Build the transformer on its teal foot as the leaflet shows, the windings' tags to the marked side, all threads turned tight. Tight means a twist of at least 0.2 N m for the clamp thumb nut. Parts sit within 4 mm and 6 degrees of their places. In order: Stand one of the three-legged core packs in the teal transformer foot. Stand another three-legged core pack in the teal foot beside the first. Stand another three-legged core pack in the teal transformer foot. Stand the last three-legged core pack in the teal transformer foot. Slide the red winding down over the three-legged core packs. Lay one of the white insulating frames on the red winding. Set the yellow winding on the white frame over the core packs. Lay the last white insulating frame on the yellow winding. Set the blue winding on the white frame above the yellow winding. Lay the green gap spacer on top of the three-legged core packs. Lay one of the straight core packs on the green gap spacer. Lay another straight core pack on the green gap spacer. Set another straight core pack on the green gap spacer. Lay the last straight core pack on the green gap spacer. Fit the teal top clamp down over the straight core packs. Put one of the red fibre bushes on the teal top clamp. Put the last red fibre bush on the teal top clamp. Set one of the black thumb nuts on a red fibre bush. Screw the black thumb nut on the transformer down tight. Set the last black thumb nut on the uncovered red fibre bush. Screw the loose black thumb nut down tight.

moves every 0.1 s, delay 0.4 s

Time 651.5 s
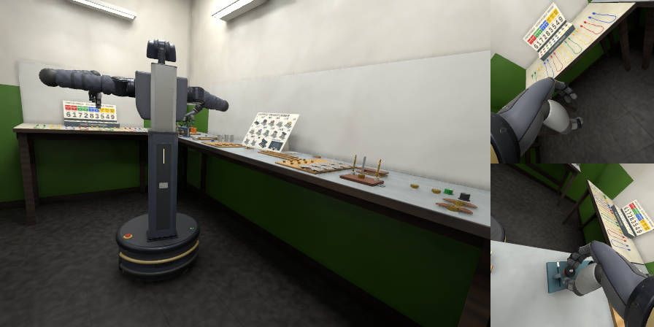C511 R374521765499600499412499453028t515525624i524568625m506567625r490540566l479539560e448475720 L234496668500600500554500416043t515482625i524425625m506424625r490460566l479461559e235464569

R501500500501504499500t500507498i500498499m500498499
R502500500501531499500t500512496i499496498m500496498r500500497l500500498e535500492
R502500500501548499500t501516495i499495498m500494497
R501499500500555500500i499494498r500500497l501500497
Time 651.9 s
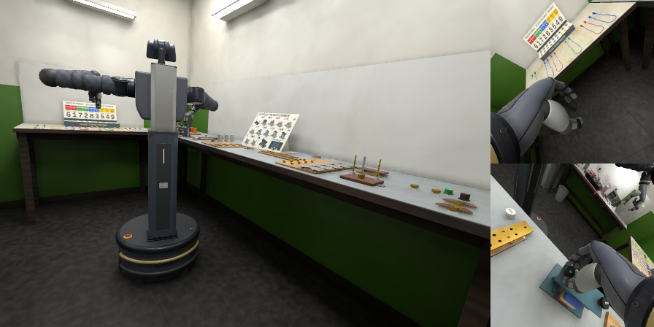C511 R373521764498600498447497415021t516527625i524563626m506562626r490540566l479539560e429475725 L234497668500600500554500416043t515482625i524425625m506424625r490460566l479461559e235464569

R501499500500556500500t503513496i499493498m499492497r500500497
R501499500500553501500r500500497l501501498
R500499500501549501500t504513497r500500497l500500498e535490481
R500499500501545501500
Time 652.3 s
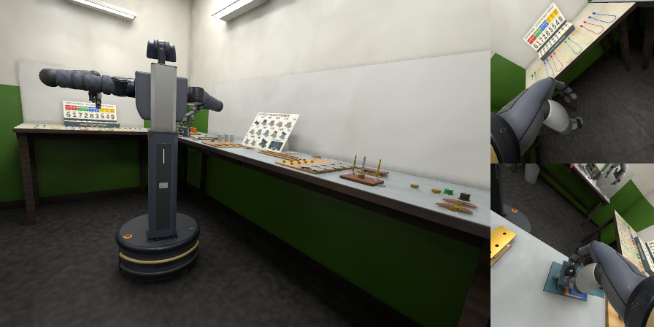C511 R374521765499600500408499460018t514530624i524563625m507563625r490540563l479539557e447476720 L234496668500600500554500416043t515482625i524425625m506424625r490460566l479461559e235464569

R500499500500542500500i499492498r500501497l500500498
R501499500500541500500
R500499500500541500500
R500499500501542500500t501513496m500494497r499501498l500501498
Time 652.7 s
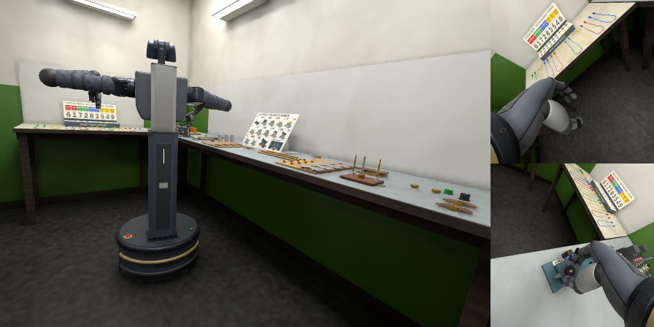C511 R374521765499600500405499531018t516530624i524563625m506562625r490540560l479540555e461473712 L234496668500600500554500416043t515482625i524425625m506424625r490460566l479461559e235464569

R500499500501545500500
R500499500500550500500
R500499500500553500500r500502499l500501499
R500499501500555500500
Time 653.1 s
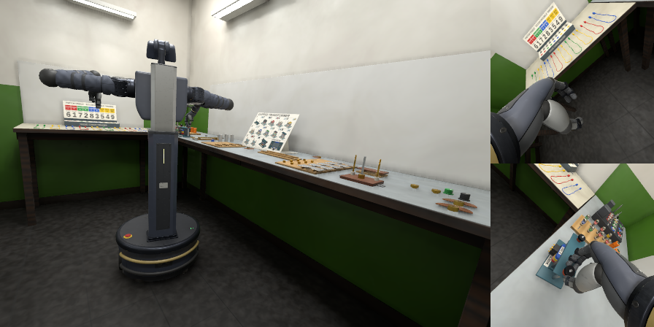C511 R374521765500600501446499584017t516530624i524563625m506562625r490541557l479541552e463472712 L234496668500600500554500416043t515482625i524425625m506424625r490460566l479461559e235464569

R501499501500556500500
R501499501500557500500e450505518
R501499500500545499500t501507498i499497499m500498499e460498513
R501499500500523499500t500501500i500501500m500501500e479492507
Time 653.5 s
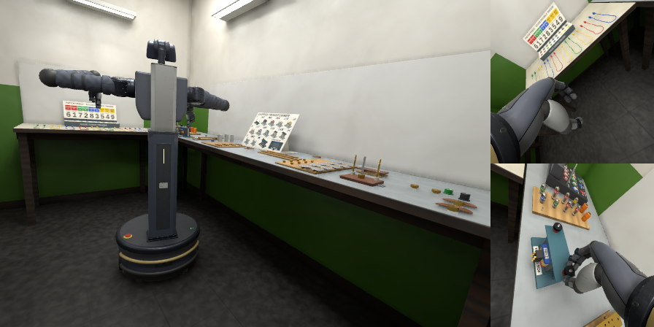C511 R374521765500600501521499598017t515529624i524562625m506561624r490543556l478542551e450475719 L234496668500600500554500416043t515482625i524425625m506424625r490460566l479461559e235464569

Rt501499500i500502500m500502500
R501499500500501500500t501498500i500503500m500503500
Rt501498499i500504500m500504500
hold
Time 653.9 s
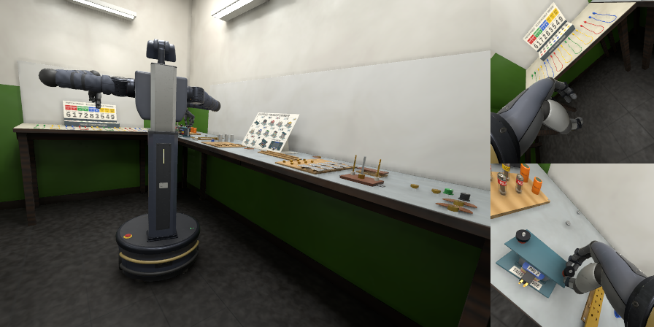C511 R374521765501600501566499575020t515527625i524563625m506562624r490543556l478542551e435475724 L234497668500600500554500416043t515482625i524425625m506424625r490460566l479461559e235464569

Rt500499500
hold
R500500500500496500500i500501500m500501500r500499501l500499501
R500500500500476500500t500501500r500498504l501498503
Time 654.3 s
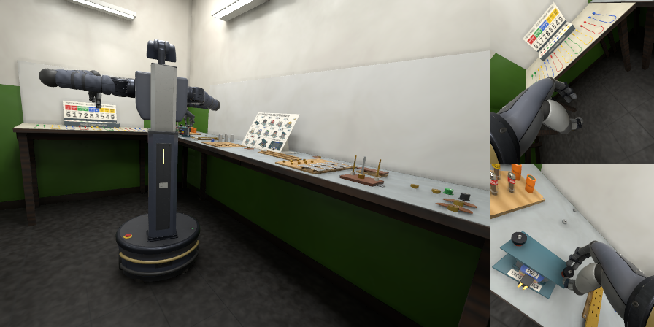C511 R374521765501600501567499575026t516525624i524566625m506565624r490543556l478542551e435474724 L234496668500600500554500416043t515482625i524425625m506424625r490460566l479461559e235464569

R500500501500455500500m500502501l500499503e540492488
R500500500500446500500r500499506l501499505
R500500499500444500500
R500500499500444500500l500500503
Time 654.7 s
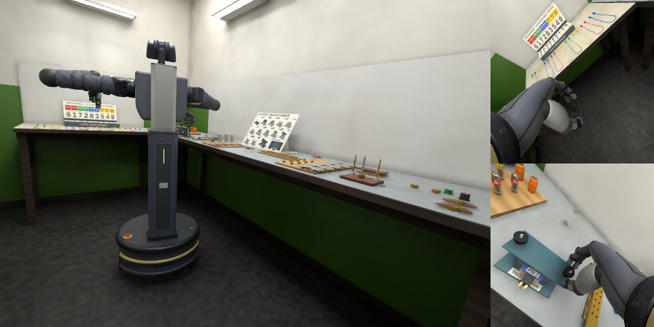C511 R374521765501600501555499583027t515525624i524568625m506566624r490542557l478541552e438474723 L234497668500600500554500416043t515482625i524425625m506424625r490460566l479461559e235464569

R500499500500446501500r500500502l500500502e535494480
R500500499500451501500i499500500r500500502l500500502e525489485
R500499500500457501500r500500502
R500499500500460501500r500500502
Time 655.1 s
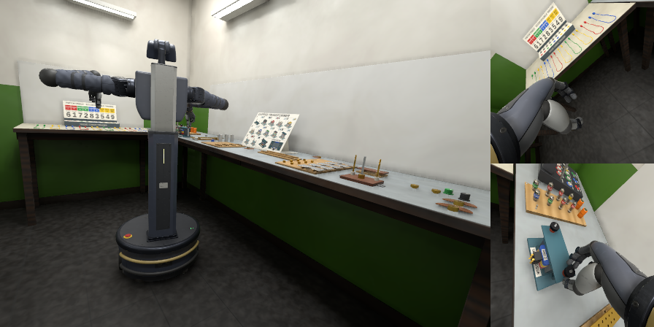C511 R374521765501600501469499595028t516525624i524568625m506568625r490541563l478540557e456472716 L234496668500600500554500416043t515482625i524425625m506424625r490460566l479461559e235464569

R500499501500461501500l501499501
R500500501500461501500
R500499501500460501500
R500500500500456500500e480516511
